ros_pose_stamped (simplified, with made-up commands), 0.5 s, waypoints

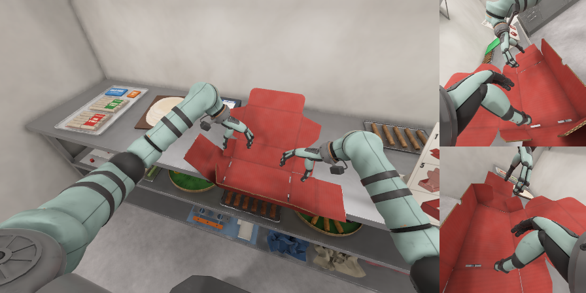R 534 -74 952, -20 19 -96, 51 86 7, 68, tips 12 -1 104, 18 80 105, 3 80 105. L 540 123 1007, -9 -4 -100, -35 94 -1, 68, tips 13 1 105, 17 -80 105, 3 -79 106. Base. Head 19 41. Camera 107 28 1441, 67 24 -70, 32 -95 -2
right_pose: {position: {x: 0.5340, y: -0.0737, z: 0.9521}, orientation: {x: -0.260, y: -0.956, z: -0.068, w: 0.121}}
right_gripper: {position: 0.0679}
right_thumb: {thumb_x: 0.0124, thumb_y: -0.0006, thumb_z: 0.1040}
right_index: {index_x: 0.0180, index_y: 0.0798, index_z: 0.1052}
right_middle: {middle_x: 0.0034, middle_y: 0.0800, middle_z: 0.1047}
left_pose: {position: {x: 0.5397, y: 0.1232, z: 1.0066}, orientation: {x: 0.177, y: -0.983, z: 0.013, w: 0.048}}
left_gripper: {position: 0.0678}
left_thumb: {thumb_x: 0.0126, thumb_y: 0.0011, thumb_z: 0.1047}
left_index: {index_x: 0.0173, index_y: -0.0795, index_z: 0.1052}
left_middle: {middle_x: 0.0035, middle_y: -0.0791, middle_z: 0.1056}
base: {forward: 0.0000, left: 0.0000, turn_left: 0.000}
head: {pan: 0.331, tilt: 0.719}

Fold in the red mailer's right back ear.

right_pose: {position: {x: 0.5378, y: -0.1347, z: 0.9727}, orientation: {x: -0.462, y: -0.831, z: -0.166, w: 0.262}}
right_gripper: {position: 0.0682}
right_thumb: {thumb_x: 0.0124, thumb_y: -0.0002, thumb_z: 0.1041}
right_index: {index_x: 0.0178, index_y: 0.0804, index_z: 0.1051}
right_middle: {middle_x: 0.0034, middle_y: 0.0802, middle_z: 0.1047}
left_pose: {position: {x: 0.5404, y: 0.0639, z: 0.9282}, orientation: {x: 0.085, y: -0.996, z: -0.001, w: -0.025}}
left_thumb: {thumb_x: 0.0122, thumb_y: 0.0005, thumb_z: 0.1047}
left_index: {index_x: 0.0173, index_y: -0.0797, index_z: 0.1052}
left_middle: {middle_x: 0.0035, middle_y: -0.0791, middle_z: 0.1055}
base: {forward: 0.0002, left: -0.0001, turn_left: 0.000}
head: {pan: 0.328, tilt: 0.720}
